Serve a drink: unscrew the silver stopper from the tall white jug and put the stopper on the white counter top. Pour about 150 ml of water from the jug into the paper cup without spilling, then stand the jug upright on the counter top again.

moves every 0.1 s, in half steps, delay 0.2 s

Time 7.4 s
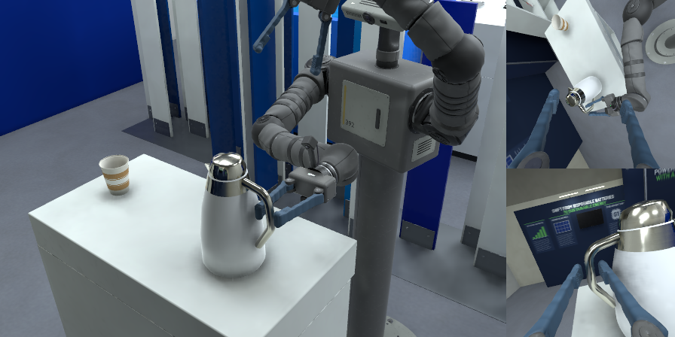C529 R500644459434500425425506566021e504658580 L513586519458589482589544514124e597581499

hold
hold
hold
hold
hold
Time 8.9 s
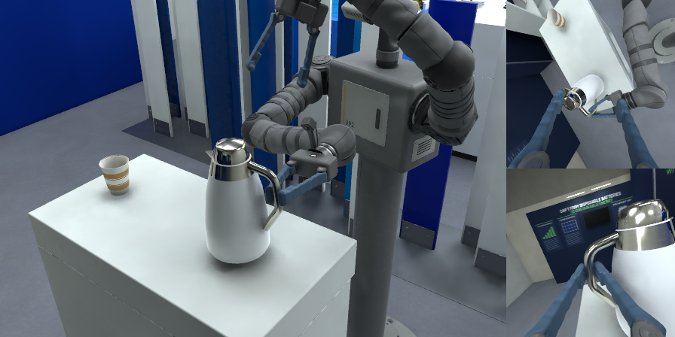C529 R505637468442501419419508558012e497658585 L507593513463592484591539515105e593584498

R554500607503472507500e434518574 L463550473505500489500
R548506601502472508500e440516573 L465552477505500489500
R539512583502476508500e451512563 L469554482506500487500
R530518560502482508500e464510551 L474552485503500488500
R517522535e478508533 L476546489503500488500
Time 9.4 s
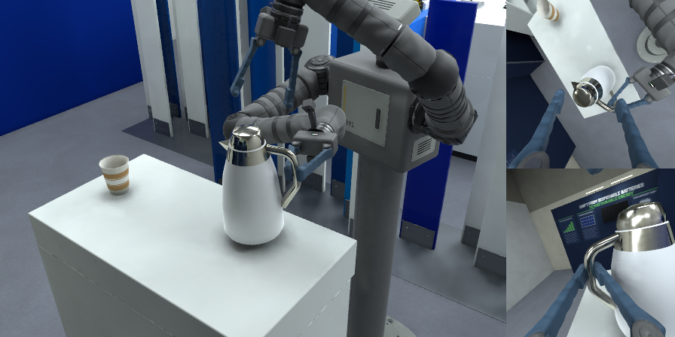C529 R516638490461501408408508539009e483663600 L499604507470595488594531516105e586588498

R509524515e490508519 L481538492504500491500
R504518505e493504510 L487528494
R502514501e496502507 L491520496502500497500
R500506500502500508500e497498505
R500504500e498496503
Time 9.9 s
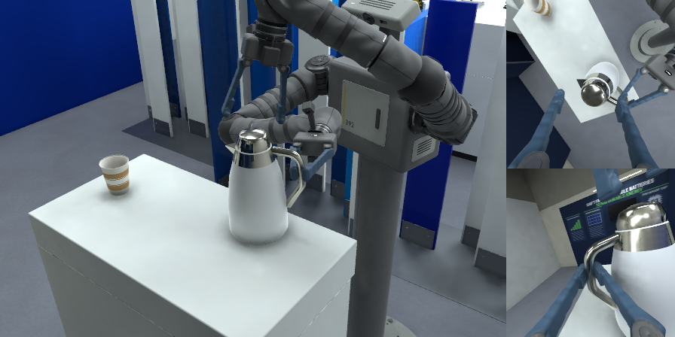C529 R519643495466501406406507534009e479667607 L495612505477597491596524517105e580592499

Re496494502 L500502500
R500500500
hold
hold
L500504500501500496500
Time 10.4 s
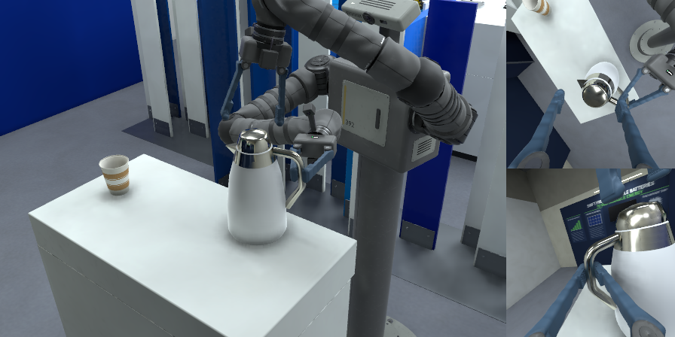C529 R519644496466500406406506534009e478667607 L494613505478597491596524517105e579592499

L501510498503500492500
L501520498505500484500
L504528498510500478500
L504536498510500473500
L505542496510500473500
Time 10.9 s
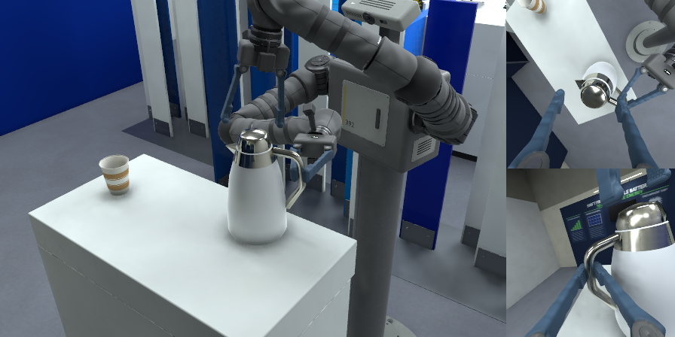C529 R519644496466500406406506534009e478667607 L494615505483598493597518517105e578592500

L502542497510500478500
L502540497508500484500
L501532498
L501524498
hold
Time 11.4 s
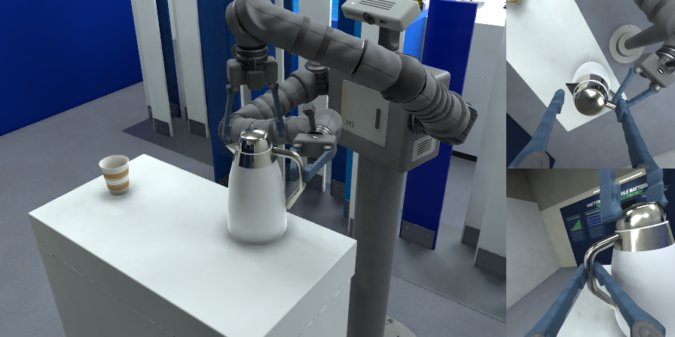C529 R519644496466500406406506534009e478667607 L495623504499600500598501518105e572592505

L500506500
hold
L500500500500500500460
L500500500500500500460
L500500500500500500460
hold
L500500500500500500460
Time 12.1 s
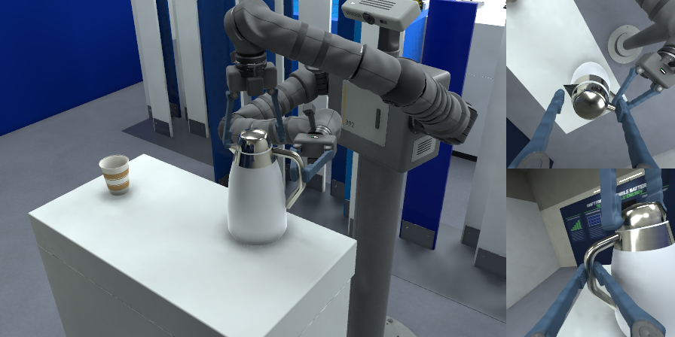C529 R519644496466500406406506534009e478667607 L495626504500600500598500518105e572594504

L500500500500500500460
L502500501500500500490
L502500501498500499490
L502500501500500500490
hold
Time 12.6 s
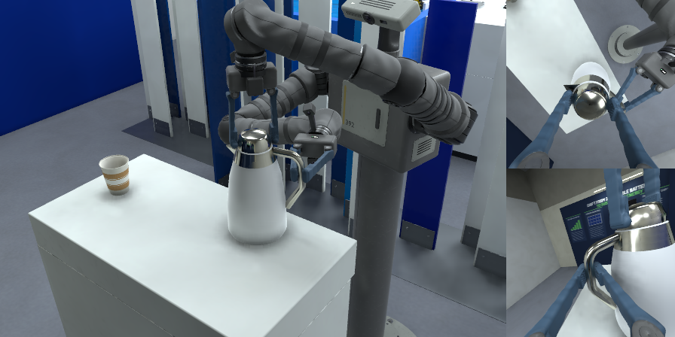C529 R519644496466500406406506534009e478667607 L495626504500600500598500518073e572594504

hold
hold
L500500500500486500500
L500500500500468500500
L500500500500440500500
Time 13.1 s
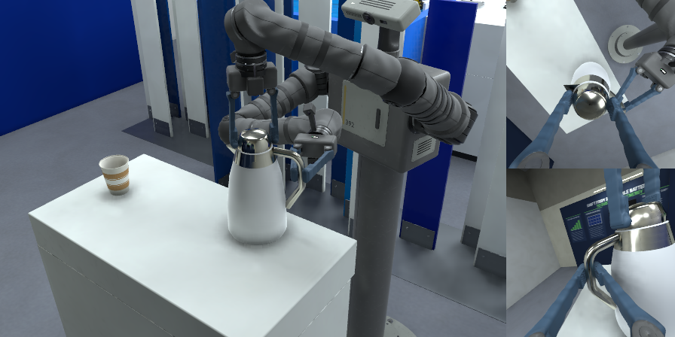C529 R519644496466500406406506534009e478667607 L495626504500600500598500517073e572594504

L501500506501414498500
L502500508501384498500
L501500510503364499500
L501500510503356499500e497502501
L501500506503356499500
